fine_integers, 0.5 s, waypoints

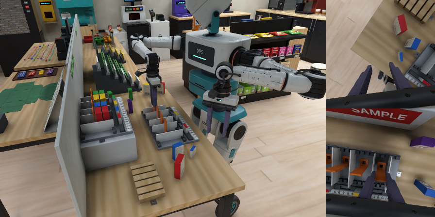R 364 -127 105, 0 0 -100, -24 -97 0, 31. L 330 342 162, 6 4 -100, 50 -86 0, 54. Base. Camera 912 887 706, -45 -75 -49, -85 53 -3
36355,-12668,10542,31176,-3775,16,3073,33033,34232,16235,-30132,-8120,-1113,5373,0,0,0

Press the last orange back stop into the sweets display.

36293,-12682,10096,31169,-3808,14,2074,33073,34189,16321,-30156,-8044,-1136,5373,-17,-4,2
